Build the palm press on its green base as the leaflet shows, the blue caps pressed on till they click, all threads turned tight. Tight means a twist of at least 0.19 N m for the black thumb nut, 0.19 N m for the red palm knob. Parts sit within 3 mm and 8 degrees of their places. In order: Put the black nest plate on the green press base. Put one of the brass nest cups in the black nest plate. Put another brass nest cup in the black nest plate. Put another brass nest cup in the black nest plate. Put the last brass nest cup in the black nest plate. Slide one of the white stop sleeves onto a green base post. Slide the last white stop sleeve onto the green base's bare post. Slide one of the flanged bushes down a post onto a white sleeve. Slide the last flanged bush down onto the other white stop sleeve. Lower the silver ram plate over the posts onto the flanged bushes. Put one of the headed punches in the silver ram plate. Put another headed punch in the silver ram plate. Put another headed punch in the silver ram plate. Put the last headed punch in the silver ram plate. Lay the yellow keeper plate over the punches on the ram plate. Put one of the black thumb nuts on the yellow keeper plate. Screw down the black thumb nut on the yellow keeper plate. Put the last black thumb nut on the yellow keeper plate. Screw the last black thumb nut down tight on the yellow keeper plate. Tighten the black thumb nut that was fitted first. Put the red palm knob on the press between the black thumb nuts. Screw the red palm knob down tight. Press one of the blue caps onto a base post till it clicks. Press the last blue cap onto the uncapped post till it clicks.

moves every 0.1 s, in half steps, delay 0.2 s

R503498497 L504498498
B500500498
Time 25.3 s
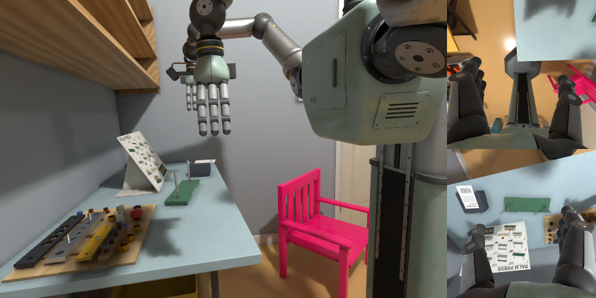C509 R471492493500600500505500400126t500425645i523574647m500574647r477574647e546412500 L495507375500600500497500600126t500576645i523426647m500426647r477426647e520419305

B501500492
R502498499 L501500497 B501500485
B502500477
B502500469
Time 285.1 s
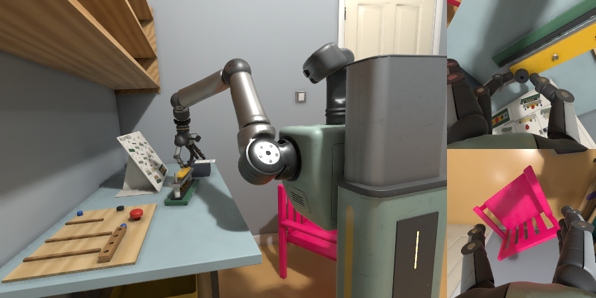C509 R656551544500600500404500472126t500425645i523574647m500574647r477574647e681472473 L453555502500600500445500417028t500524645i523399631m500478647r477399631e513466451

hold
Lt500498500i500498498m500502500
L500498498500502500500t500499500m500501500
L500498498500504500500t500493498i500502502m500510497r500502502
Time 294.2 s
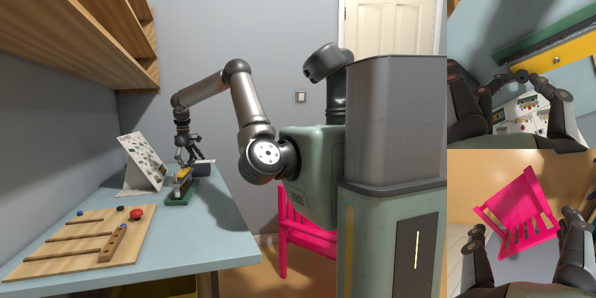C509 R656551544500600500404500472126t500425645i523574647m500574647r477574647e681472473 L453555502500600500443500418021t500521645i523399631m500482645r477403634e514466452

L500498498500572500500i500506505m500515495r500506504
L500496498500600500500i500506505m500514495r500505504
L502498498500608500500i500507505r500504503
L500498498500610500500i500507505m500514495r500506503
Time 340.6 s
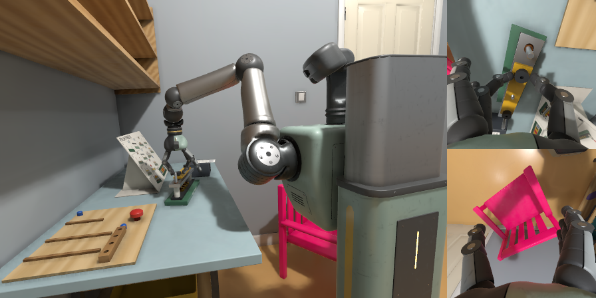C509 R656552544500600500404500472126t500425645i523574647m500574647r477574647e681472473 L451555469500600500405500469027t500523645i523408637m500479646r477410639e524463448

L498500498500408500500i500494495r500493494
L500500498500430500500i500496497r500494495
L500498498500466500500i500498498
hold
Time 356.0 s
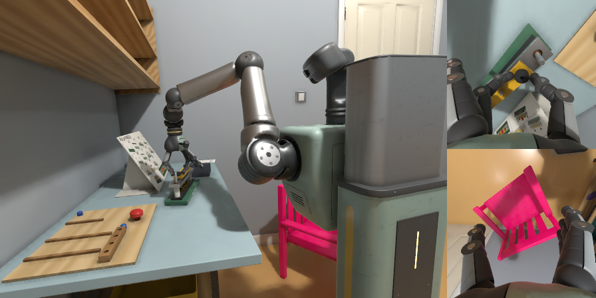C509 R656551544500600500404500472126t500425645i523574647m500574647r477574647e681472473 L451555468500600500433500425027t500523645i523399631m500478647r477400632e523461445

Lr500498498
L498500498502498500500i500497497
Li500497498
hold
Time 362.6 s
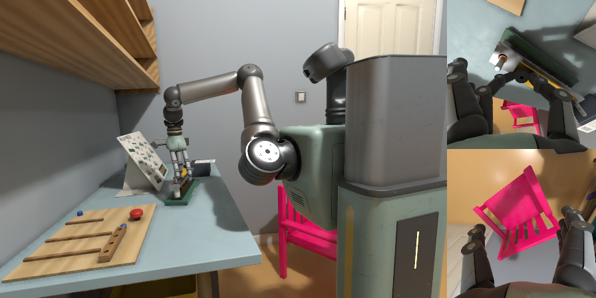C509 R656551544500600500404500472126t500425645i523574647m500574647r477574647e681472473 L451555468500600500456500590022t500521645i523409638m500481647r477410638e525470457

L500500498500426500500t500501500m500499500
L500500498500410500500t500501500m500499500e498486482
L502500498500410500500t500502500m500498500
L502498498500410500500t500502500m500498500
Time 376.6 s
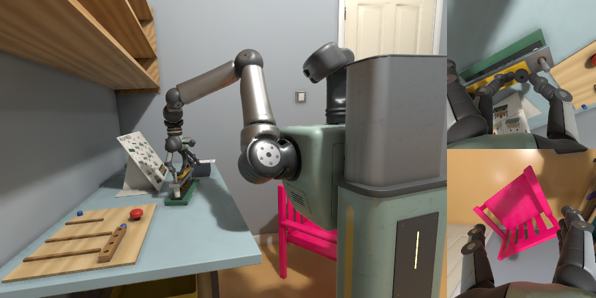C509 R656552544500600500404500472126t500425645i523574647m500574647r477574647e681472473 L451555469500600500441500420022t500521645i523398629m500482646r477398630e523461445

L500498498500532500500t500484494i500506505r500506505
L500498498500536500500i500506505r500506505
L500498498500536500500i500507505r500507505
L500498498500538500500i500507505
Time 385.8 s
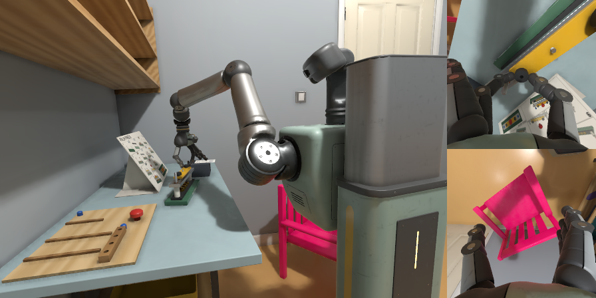C509 R656552544500600500404500472126t500425645i523574647m500574647r477574647e681472473 L453555502500600500412500452019t500520644i523402634m500482646r477404635e515469455

L499498496500610500500t500490497i500505504m500516495r500502502
L499498496500610500500t500491497i500504503m500514495e504518520
L499498496500608502500t500492497m500513495r500500499e503510512
L497498497500608500500t500493498m500511496r500501500e498502502
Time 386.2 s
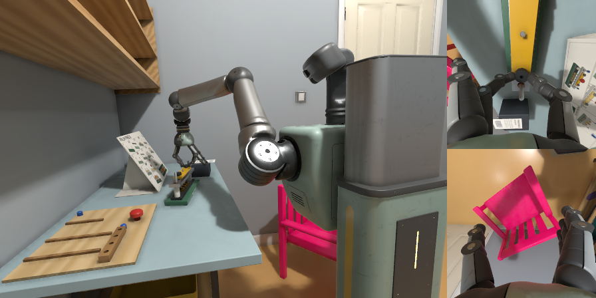C509 R656552544500600500404500472126t500425645i523574647m500574647r477574647e681472473 L453555502500600500406500533019t500519644i523409639m500483646r477411640e517473460

L497498497500604500500t500494498i500501501m500510496r500503502
L497498497500566500500t500495499m500509497r500507504
Lm500508497
Lr500503501
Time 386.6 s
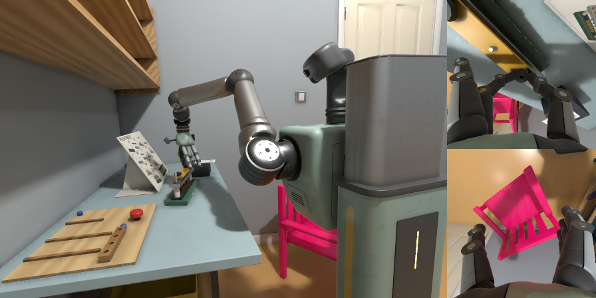C509 R656551544500600500404500472126t500425645i523574647m500574647r477574647e681472473 L453555501500600500457500590020t500520645i523411640m500483646r477413641e517474461

Lt500495499i500499499m500507498r500501500
L500500498t500497499m500505499
L500500498502496500500t500499500i500499500m500502500
L500500498502484500500t500501500m500500499
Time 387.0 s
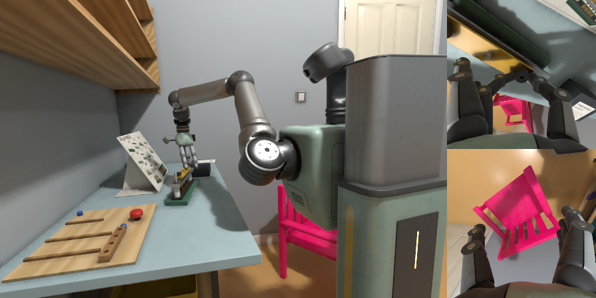C509 R656552544500600500404500472126t500425645i523574647m500574647r477574647e681472473 L453555501500600500457500590020t500520645i523411640m500482646r477418643e517475461

L500500498500448500500i500501501m500500499e493488485
L500502498500410500500t500501500m500499500
L502500498500394500500t500501500m500499500
L502500498500392500500t500502500m500499500
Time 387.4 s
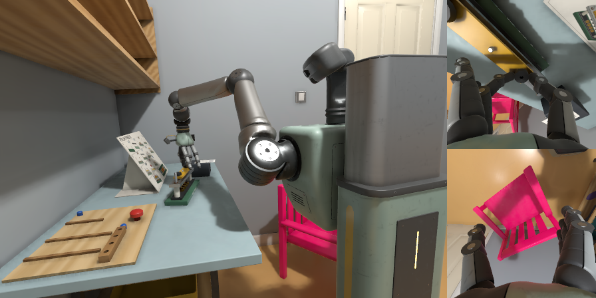C509 R656552544500600500404500472126t500425645i523574647m500574647r477574647e681472473 L453555501500600500426500568024t500522645i523411640m500480646r477418643e517472458

L500498500500388500500
L500498498500388500500
L500500498502390500500i500497498r500495498e489490488
L500500498502392500500i500495496r500492496e494500499
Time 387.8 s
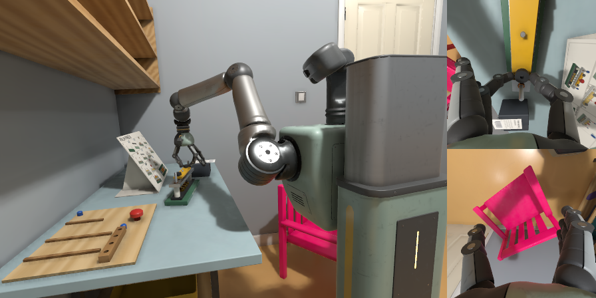C509 R656552544500600500404500472126t500425645i523574647m500574647r477574647e681472473 L453555501500600500400500491026t500523645i523411640m500479646r477418643e515468454

L498498500500390500500i500491494m500499500r500488493e495504503
L498498500500396500500i500492494r500490493e494500499
L500500498500438500500r500490492
L501500496500476500500i500496497r500494495
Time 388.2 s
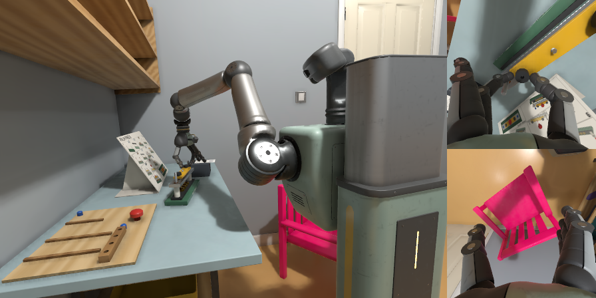C509 R656552544500600500404500472126t500425645i523574647m500574647r477574647e681472473 L453555502500600500437500422027t500524645i523406637m500479646r477407637e515467453

Li500496496r500495496
Li500496496r500496497
L500498498502502500500t500497500i500495495m500501501r500497497
L498498498502504500500t500499499r500498498
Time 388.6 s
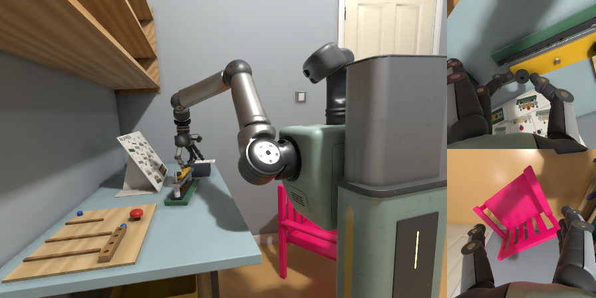C509 R656552544500600500404500472126t500425645i523574647m500574647r477574647e681472473 L453556502500600500446500416028t500524645i523403634m500479646r477399631e515467452

L498498498500504500500t500493498i500495496m500508498r500500499
L500498498500506500500t500487495i500499499m500518493r500501501
L502498498500516500500t500483494i500503502m500523490r500504504
L502498498500552500500t500488496i500507505m500514494r500506505
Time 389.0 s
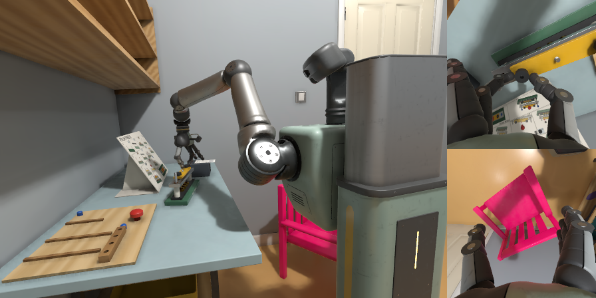C509 R656551544500600500404500472126t500425645i523574647m500574647r477574647e681472473 L453555502500600500444500417021t500521645i523401632m500482646r477401633e514467453

L500498498500590500500i500506505m500514495r500507505
L500498498500606500500i500507505r500506505
L500498498500610500500t500490497i500507504m500513495
L499496496500610500500r500504503
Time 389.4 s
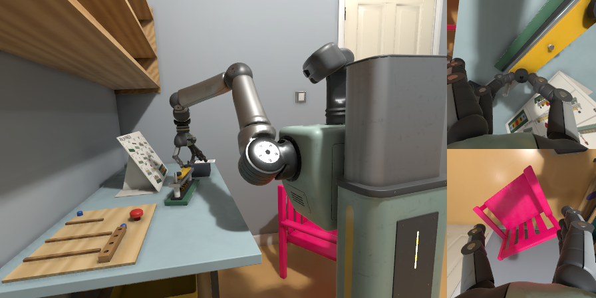C509 R656551544500600500404500472126t500425645i523574647m500574647r477574647e681472473 L453556502500600500408500461020t500520644i523407637m500482646r477408638e516470456

L499498496500610500500i500506503r500502501
L499498496500612500500t500491497i500507504m500512496e501512512
L499496496500610500500i500507504e497498497
L499498496500610500500t500492497i500507503m500511496e498498498
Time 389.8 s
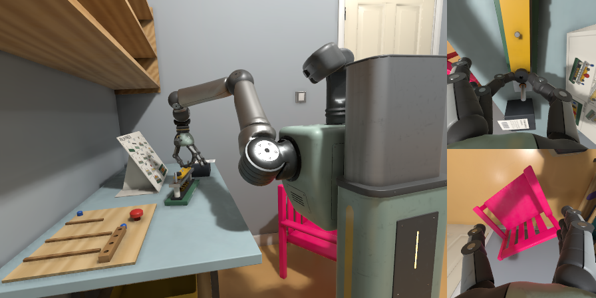C509 R656552544500600500404500472126t500425645i523574647m500574647r477574647e681472473 L453556502500600500409500542020t500520645i523415642m500482646r477414642e517474461

L499498496500602500500t500495499m500507498e498500500
L499498496500566500500t500494498m500508497
Lt500495499m500506498
Lt500496499i500496498m500505499r500494496
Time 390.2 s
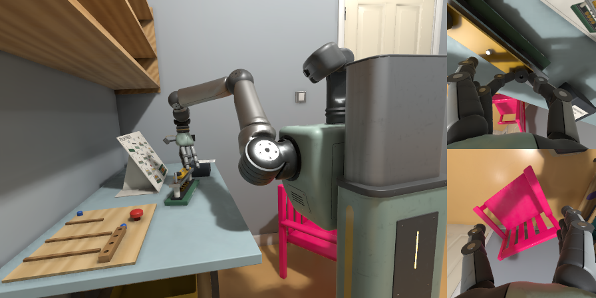C509 R656552544500600500404500472126t500425645i523574647m500574647r477574647e681472473 L453555501500600500456500590021t500520645i523422645m500482646r477415643e517473460

Lt500495498i500495498m500506498r500493495
Lt500496499i500496499m500505499r500495497
L500498498500496500500t500499499i500501501m500502499r500499500
L500498498500486500500t500501500i500504502m500500499r500502501
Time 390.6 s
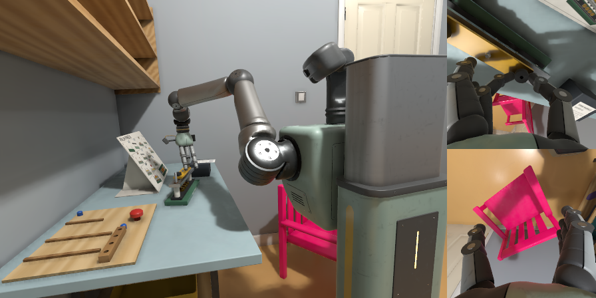C509 R656552544500600500404500472126t500425645i523574647m500574647r477574647e681472473 L453555501500600500457500590022t500521645i523418643m500481646r477413642e517473460

L500500498502456500500m500499500
L500500498502424500500t500501500m500499500r500502502
L500498498500410500500t500501500m500499500r500500501e493482479
L500500498500410500500t500502500i500496498m500499500r500498499
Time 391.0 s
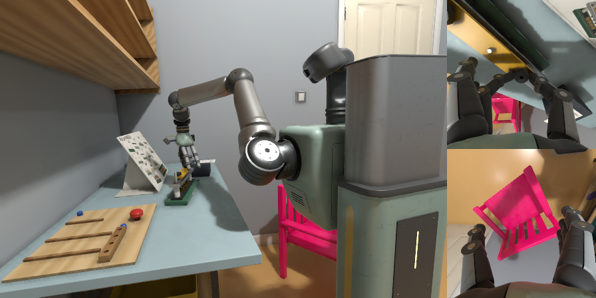C509 R656552544500600500404500472126t500425645i523574647m500574647r477574647e681472473 L453555501500600501431500572024t500522645i523422645m500480646r477415642e516472459

L500498498500408500500i500489494r500492494
L500498498500410500500i500487493r500490493
L500500500500408500500i500488493m500499500e494494489
L500500498500408500500i500489492r500492494e495498495
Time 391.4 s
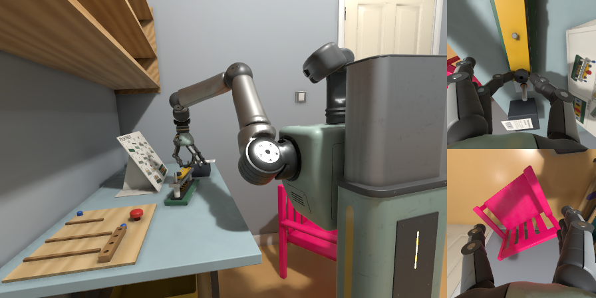C509 R656552544500600500404500472126t500425645i523574647m500574647r477574647e681472473 L453555501500600500400500502027t500523645i523411640m500479646r477411640e515468454

L500498498500408500500i500490493r500493495e496502501
L500498498500408500500i500492493r500488491e497502503
L500500498500410500500i500494495r500491493e494500501
L500500498500416500500r500493494
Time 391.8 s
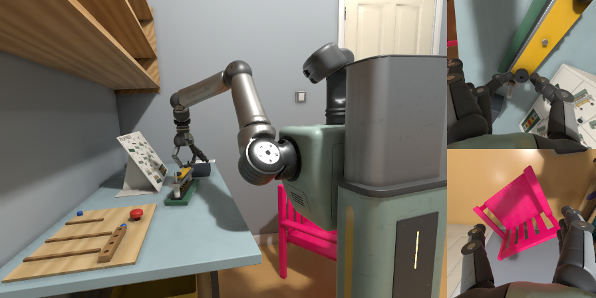C509 R656552544500600500404500472126t500425645i523574647m500574647r477574647e681472473 L453555501500600500417500445028t500524645i523400632m500478646r477405635e515468453

L500498498502448500500
L500498498502482500500i500497498
Lr500499499
Li500496496
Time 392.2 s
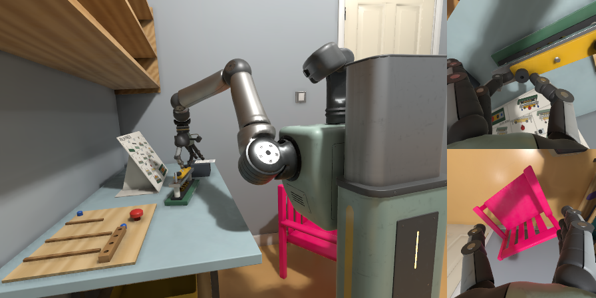C509 R656551544500600500404500472126t500425645i523574647m500574647r477574647e681472473 L453555502500600501446500416028t500524645i523401633m500478646r477398630e514466451

Lt500498500m500501501
L500498498500502500500t500495500i500498498m500504501
L500498498500504500500m500504500
L500500498500506500500t500495500m500506500
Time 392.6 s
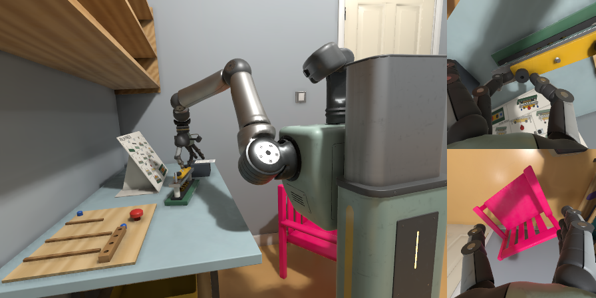C509 R656552544500600500404500472126t500425645i523574647m500574647r477574647e681472473 L453555502500600500445500416026t500522645i523398629m500479647r477398629e514466452

L500500498500508500500t500496499i500501501m500506498r500501501
L500498498500510500500t500492497i500505504m500512495r500504504
L500498498500512500500t500490495i500506505m500516493r500506505
L500500498500520500500t500490496i500506505m500514494r500507506
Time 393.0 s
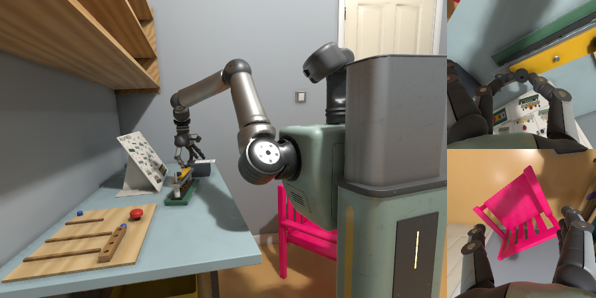C509 R656552544500600500404500472126t500425645i523574647m500574647r477574647e681472473 L453555501500600500440500420020t500520645i523398630m500482647r477398630e514467452

L500498498500530500500t500488496i500506505m500516494r500508506
L500498498500536500500t500487496i500506505m500517494r500506504
L500498498500538500500t500486495i500507505m500520492r500505503
L500498498500538500500t500484494i500507504m500523490r500505503
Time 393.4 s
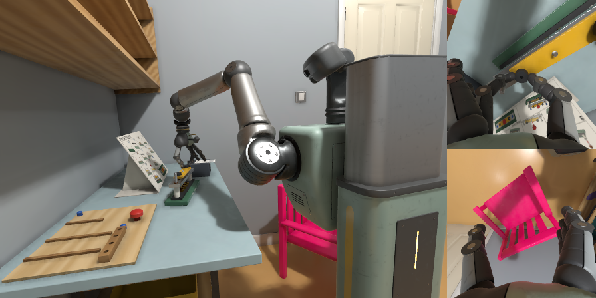C509 R656552544500600500404500472126t500425645i523574647m500574647r477574647e681472473 L453556501500600500426500433019t500519645i523405636m500483646r477408638e515468453

L500498498500536500500i500507504r500506504
L500498498500538500500i500507504r500506504
L500498498500538500500t500485494i500507504
L502498498500536500500i500507504m500522490r500501501
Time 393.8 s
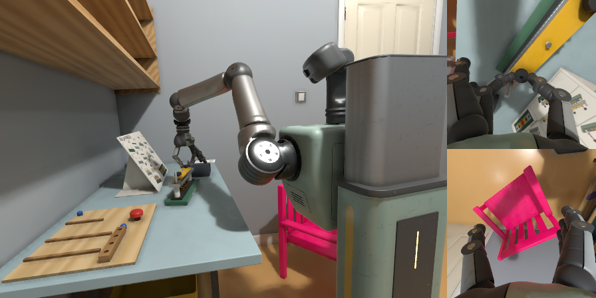C509 R656551544500600500404500472126t500425645i523574647m500574647r477574647e681472473 L453556501500600500410500457018t500519645i523414641m500483646r477414642e515469455

L500498498500534500500
L500498498500526500500t500486495i500504502m500522491r500498499
L500498498500518500500r500496498
L500498498500514500500
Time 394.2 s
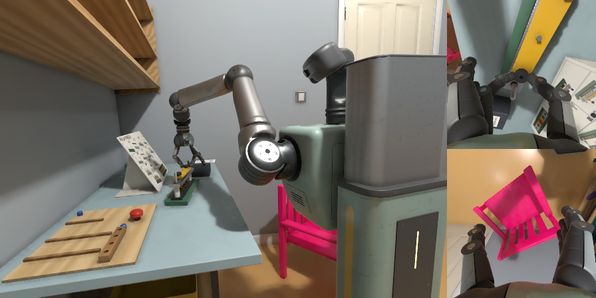C509 R656552544500600500404500472126t500425645i523574647m500574647r477574647e681472473 L453556502500600500402500479018t500519645i523420644m500483646r477415642e516470457

L500498498500512500500
L500498498500512500500
L500498498500514500500
L500498498502514500500i500501500m500521492
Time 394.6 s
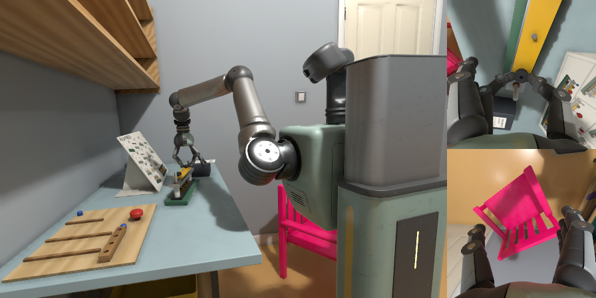C509 R656552544500600500404500472126t500425645i523574647m500574647r477574647e681472473 L453556501500600500401500489018t500519645i523421645m500483646r477413642e516471458

L500498498502512500500
L500498498500512500500
L500498498500514500500
L500498498500514500500t500488495m500519492
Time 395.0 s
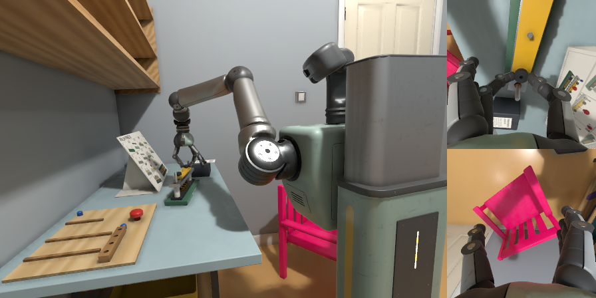C509 R656551544500600500404500472126t500425645i523574647m500574647r477574647e681472473 L453556502500600500400500498018t500519645i523423645m500483647r477413642e516471458

L500498498500514500500
L499498496500522500500
L499498496500530502500t500489496m500518493
L500498498500526502500
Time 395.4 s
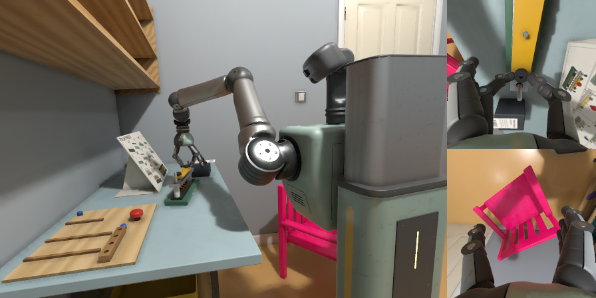C509 R656552544500600500404500472126t500425645i523574647m500574647r477574647e681472473 L453556502500600500401500510018t500519645i523422645m500482647r477413642e516472459

L500498498500518500500
L500498498500514500500
L499498496500514500500
L499498496500514500500
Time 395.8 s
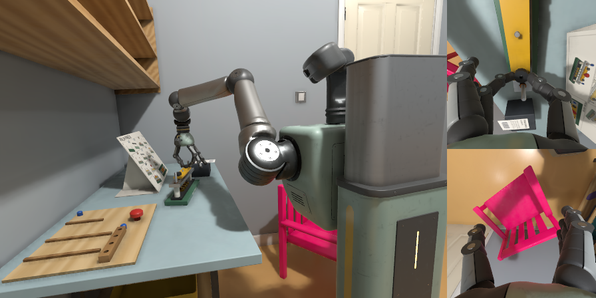C509 R656551544500600500404500472126t500425645i523574647m500574647r477574647e681472473 L453556502500600500403500525019t500519645i523422645m500482647r477413642e517473460

L500498498500512500500
L500498498500512500500
L500498498500514500500
L500498498500514500500
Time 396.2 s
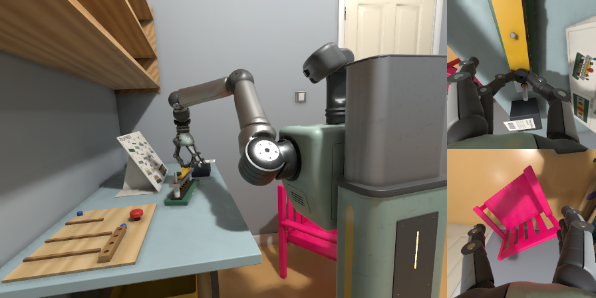C509 R656552544500600500404500472126t500425645i523574647m500574647r477574647e681472473 L453556501500600500406500534019t500519645i523422645m500482647r477413642e517474460

L500498498500514500500
L499498496500514500500
L499498496500514500500e497498497
L500498498500512500500
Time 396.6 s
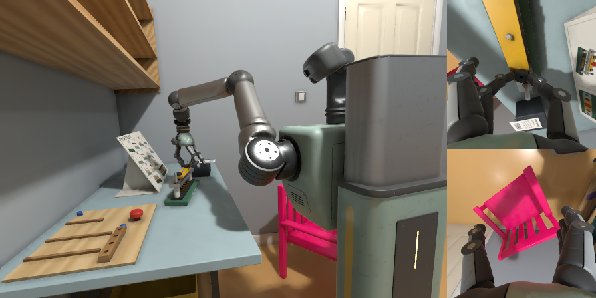C509 R656552544500600500404500472126t500425645i523574647m500574647r477574647e681472473 L453556501500600500410500543019t500519645i523422645m500482647r477413642e517474461

L500498498500512500500
L500498498500514500500e497498497
L500498498500514502500
L500498498502514500500
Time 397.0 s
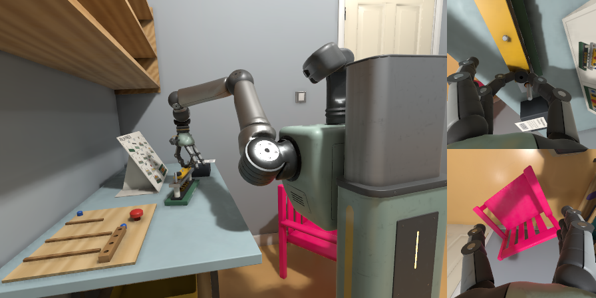C509 R656552544500600500404500472126t500425645i523574647m500574647r477574647e681472473 L453556501500600500414500551019t500519645i523422645m500482647r477413642e517473460

L500498498500514500500
L500498498500524500500
L500498498500534500500
L499498496500538500500e498500500
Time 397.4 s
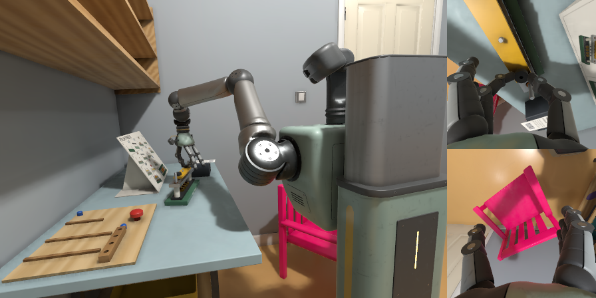C509 R656551544500600500404500472126t500425645i523574647m500574647r477574647e681472473 L453556501500600500421500561019t500519645i523422645m500482647r477413642e517474460

L497498497500538500500e497494495
L497498497500538500500
L500498498500538500500
L500498498500538500500
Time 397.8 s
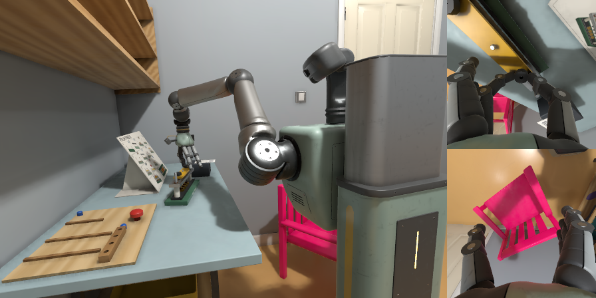C509 R656551544500600500404500472126t500425645i523574647m500574647r477574647e681472473 L453555501500600500440500580019t500519645i523422645m500482647r477413642e517473460

L500500498500494500500
hold
hold
hold
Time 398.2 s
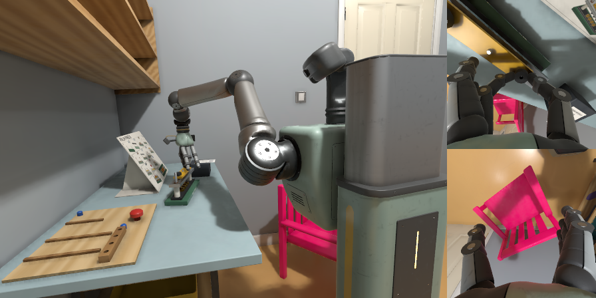C509 R656552544500600500404500472126t500425645i523574647m500574647r477574647e681472473 L453556501500600500443501582019t500519645i523422645m500482647r477413642e517474461

hold
L500498498500500500500t500491497m500514495r500498499
L500498498500498500500t500497499m500505498r500499500
Lt500501500m500499500
Lr500501501
Lt500501500
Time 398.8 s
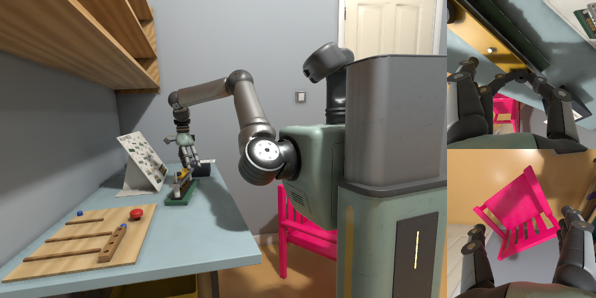C509 R656552544500600500404500472126t500425645i523574647m500574647r477574647e681472473 L453555501500600499443501582022t500520645i523422645m500481647r477413642e517474461

Lt500501500m500499500
Lt500503500m500497500
Lt500506500i500492496m500494500r500494496
Li500484491r500491494
Li500483491m500497500
L499498496t500501500i500484490m500500499r500494495
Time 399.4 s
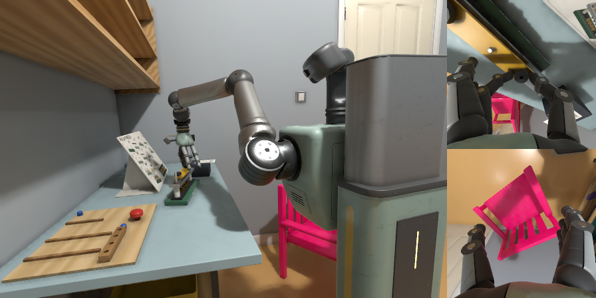C509 R656552544500600500404500472126t500425645i523574647m500574647r477574647e681472473 L453555501500600499443501582031t500525645i523416642m500476647r477410639e517474461

L496484493500498500500t500503500i500489492m500498500r500495496
L495468487500496500500t500506500i500493494m500494500
L489464466502490500500t500508500m500492500r500495496e492476473
L480468443502482500500e494466462
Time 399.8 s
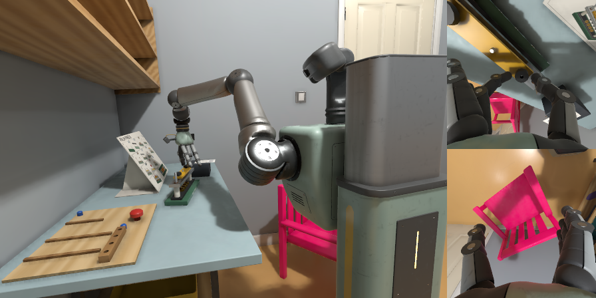C509 R656552544500600500404500472126t500425645i523574647m500574647r477574647e681472473 L453552500500600499442501581037t500528645i523400631m500474647r477405636e516472459

L471474422500476500500i500497497r500496497e496468462
L469482411500472500500m500498500r500496497
L465490405500470500500r500496497
L465496401500468500500r500496496
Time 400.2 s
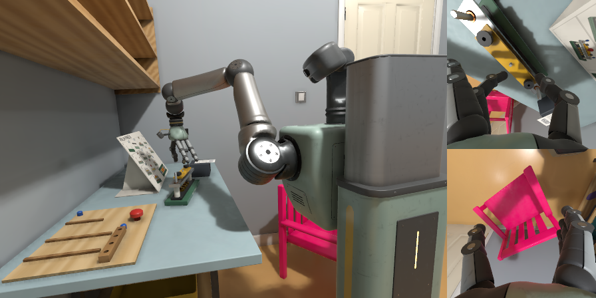C509 R656551544500600500404500472126t500425645i523574647m500574647r477574647e681472473 L447547485500600500429500570049t500534645i523400631m500468647r477402633e516466451

L464504399498468500500
L465510401498468500500
L465516405500470500500e476504503
L465522405500470500500e470508504
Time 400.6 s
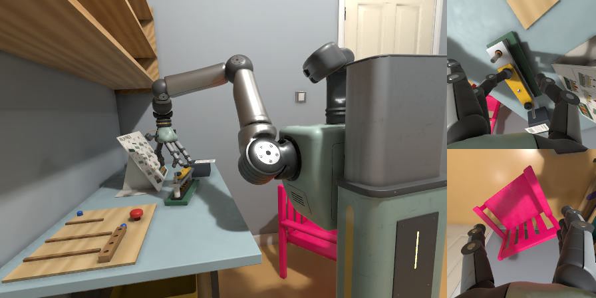C509 R656551544500600500404500472126t500425645i523574647m500574647r477574647e681472473 L439547464500600500414500551049t500534645i523400631m500467647r477398630e514464448

L465528403498470500500e465508499
L465532405498470500500
L469536411498472500500
L472540418500474500500
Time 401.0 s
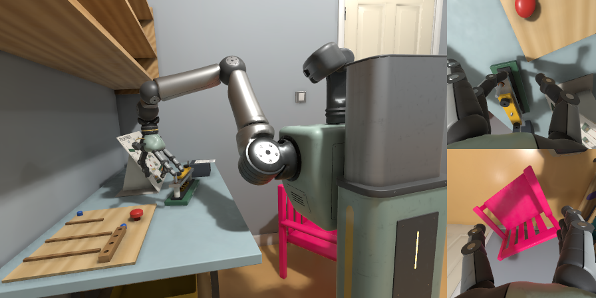C509 R656552544500600500404500472126t500425645i523574647m500574647r477574647e681472473 L432553444501600501405500530049t500534645i523400631m500467647r477398629e507465448

L477540431500478500500
L479540441498482500500
L483536450498486500500
L486528464500488502500
